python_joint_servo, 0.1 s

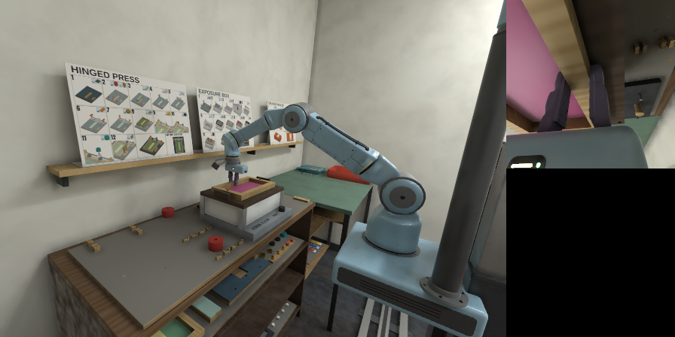R joints -9 53 -13 65 -9 74 66, 711 30 961, 0 0 -100, 100 -1 0, 21. Torso joints 543. Base. Camera 70 826 1254, 54 -82 -21, -83 -56 6
arm.servo_j([-0.153, 0.932, -0.223, 1.128, -0.165, 1.299, 1.149])
arm.gripper.move(0.021)
torso.move(0.543)
base.move(0.000, 0.000, 0.000)

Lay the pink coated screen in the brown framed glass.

arm.servo_j([-0.153, 0.933, -0.223, 1.129, -0.165, 1.297, 1.149])
arm.gripper.move(0.037)
